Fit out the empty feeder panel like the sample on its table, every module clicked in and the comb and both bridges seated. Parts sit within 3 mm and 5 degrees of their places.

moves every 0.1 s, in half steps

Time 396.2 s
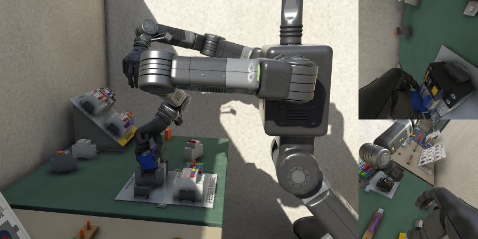C513 R461543577500600500466500406052t515513624i524580626m506580625r490540566l479539560e535509633 L475594510503576435598484486024t499482622i517432625m506455563r490457556l478458551e487521466

L504504498503500518500
L506506498503500518500t516459488
L506510498503500512500
L503518497502500506500
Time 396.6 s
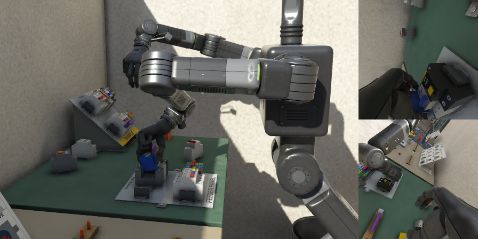C513 R462543577500600500466500406052t515513624i524580626m506580625r490540566l479539560e535509633 L475596510495577436599495486024t499483622i517433625m506455563r490457556l478458551e487522467

L503526497502500504500t517459488
L501534493501496502500
L502540488501494497500t521458488i505533485
L501540487
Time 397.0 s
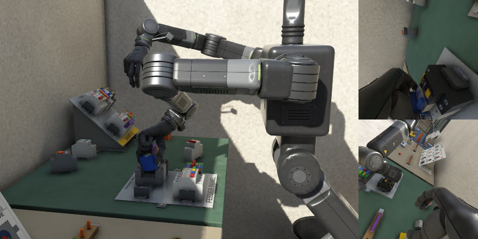C513 R462542578500600500466499406052t515513624i524580626m506580625r490540566l479539560e535509632 L475597511494576436599498489024t494483621i515434624m506455563r490457556l478458551e487524469

hold
L495502498500500500500
hold
hold
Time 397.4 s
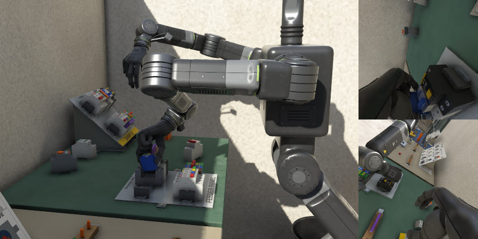C513 R461543577500600500467500406052t515513624i524580626m506580625r490540566l479539560e535509632 L475596510494576435599499490024t496484622i517436624m506455563r490457556l478458551e487524470

Lt521457488i504530486
hold
L498502496
hold
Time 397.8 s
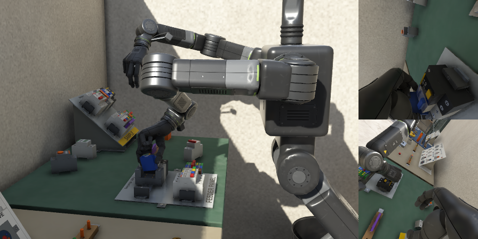C513 R462543577500600500466499406052t515513624i524580626m506580625r490540566l479539560e535509632 L475596510495576435599498490024t495484622i516435624m506455563r490457556l478458551e487524470

L500498496
hold
L503498497
L503496497
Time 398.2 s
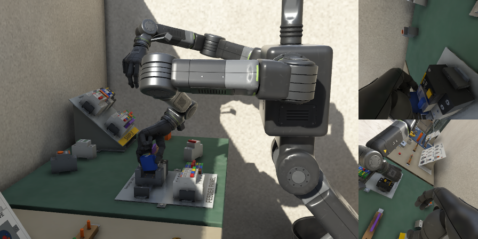C513 R461543577500600500466500406052t515513624i524580626m506580625r490540566l479539560e535509632 L475596510495576435599498489024t497484622i516435624m506455563r490457556l478458551e487523469

L502492495
L500488496
L500484496t517457487
L500480496
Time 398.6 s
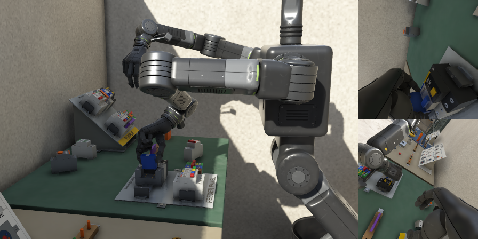C513 R461543577500600500466500406052t515513624i524580626m506580625r490540566l479539560e535509633 L475594510495576436599498490026t502485623i515433624m506455563r490457556l478458551e487522468

L501480493t511456487i506533485
L502484495
hold
hold
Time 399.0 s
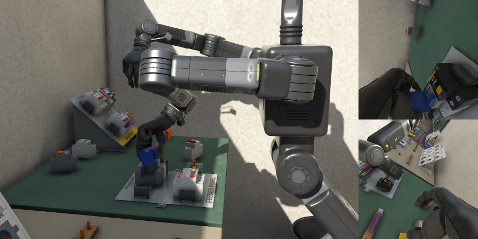C513 R461543577500600500466500406052t515513624i524580626m506580625r490540566l479539560e535509633 L475591509495576436599498489024t500483622i516433625m506455563r490457556l478458551e487521467

Lt512458487
hold
L501500497500498500500
L500500500497492503500e502496519
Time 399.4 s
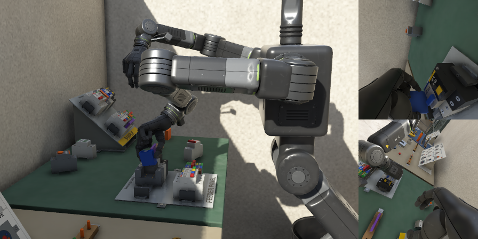C513 R461543577500600500466500406052t515513624i524580626m506580625r490540566l479539560e535509633 L475592509495576435600498491023t496482621i517433625m506455563r490457556l478458551e487521467

L501502502493488505500e504492535
L502502506492484508500t516460489i504534484e507490547
L504502505492482508500e508486544
L503504503494484507500e507490538
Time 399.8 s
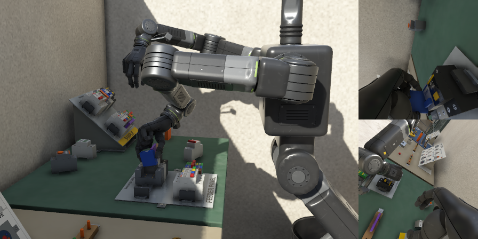C513 R461543578500600500466500406052t515513624i524580626m506580625r490540566l479539560e535509633 L475592510499572431600503502022t496481621i519433625m506455563r490457556l478458551e488518476

L503502501493488505500
hold
Le502494506
L501498497
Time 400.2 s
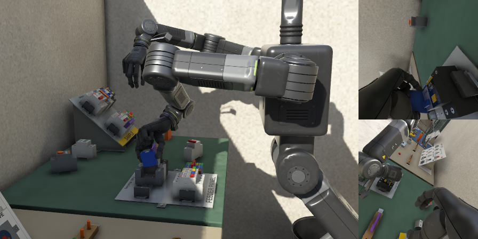C513 R461542577500600500466500406052t515513624i524580626m506580625r490540566l479539560e535508633 L475593510501571429600505506022t495481621i519433625m506455563r490457556l478458551e489518479

Lt518462490
hold
hold
L499490494
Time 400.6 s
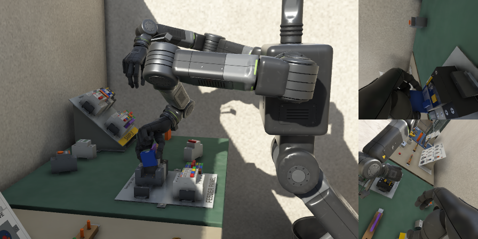C513 R461543577500600500466500406052t515513624i524580626m506580625r490540566l479539560e535508633 L475593510501571429600505506022t496481622i519433625m506455563r490457556l478458551e489518480

L501480491
L500476489
L501478491
L501486493
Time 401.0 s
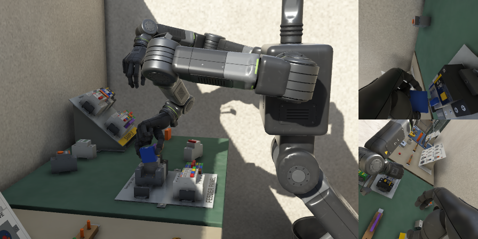C513 R461543577500600500466500406052t515513624i524580626m506580625r490540566l479539560e535508633 L475588509501571429600505506022t496481622i519433625m506455563r490457556l478458551e489515477

hold
Lt518461489
hold
hold
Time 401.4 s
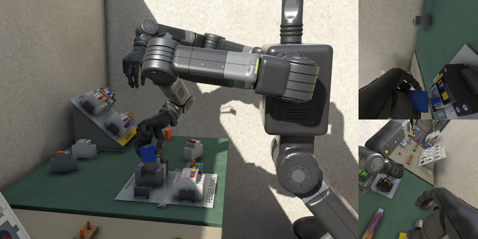C513 R461543577500600500466500406052t515513624i524580626m506580625r490540566l479539560e535508633 L475588509501571429600505506022t497481622i519433625m506455563r490457556l478458551e489515477

L501496497502506499500t517467493i501528489
L504496498503514497500t516472495i500524491
L503496497505518496500t515476497i497520493
L503496497505518496500t513479497i495518494
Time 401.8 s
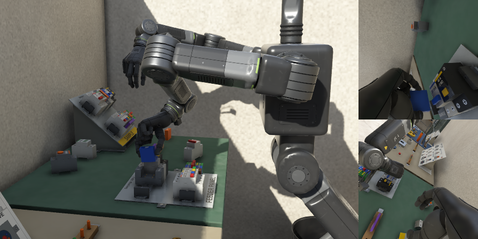C513 R461543577500600500466500406052t515513624i524580626m506580625r490540566l479539560e535508633 L475588509496572431600503496025t503483623i517431625m506455563r490457556l478458551e489513475

L503496497503516497500t510480497i500518494
L504496498503514497500t505480497i502517495
L504496498501510497500t502481497
Lt502482497i502516496
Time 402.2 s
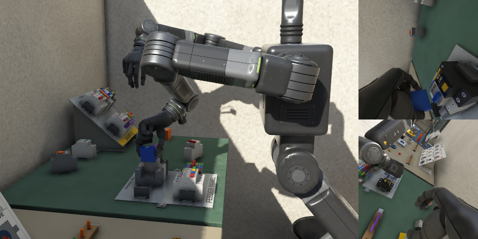C513 R461543577500600500466500406052t515513624i524580626m506580625r490540566l479539560e535508633 L475588509491573433599500487026t504483623i516430625m506455563r490457556l478458551e488511472

L501498497t503483497
hold
Lt504484498i501515496
L502502499500498500500
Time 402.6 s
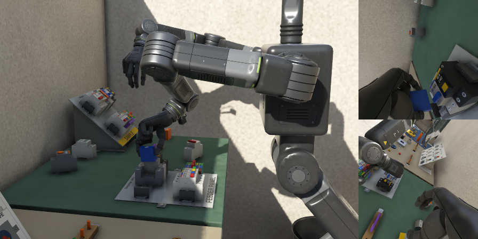C513 R461543577500600500466500406052t515513624i524580626m506580625r490540566l479539560e535508633 L475588509491573432599500488026t504483623i517430625m506455563r490457556l478458551e488511472

L503510501496494500500
L503514503493492499500
L503516503491492499500
L503516503491492499500
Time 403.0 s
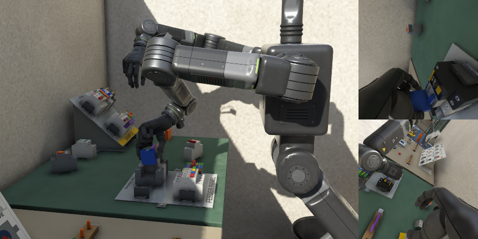C513 R461543577500600500466500406052t515513624i524580626m506580625r490540566l479539560e535508633 L476591509496570428600499493026t504483623i517430625m506455563r490457556l478458551e489514476

L503514503491492499500
L503508501
hold
L501498497500500500500
hold
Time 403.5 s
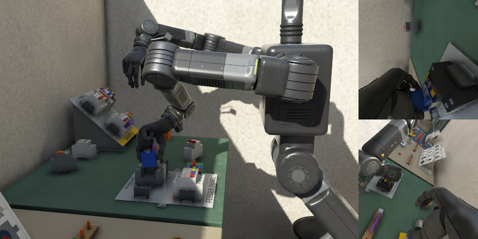C513 R461543577500600500466500406052t515513624i524580626m506580625r490540566l479539560e535508633 L476593510498567426600499496026t504483623i517430625m506455563r490457556l478458551e489517479

hold
L504504498498502501500
L504508500e503504516
L501506502498502501500
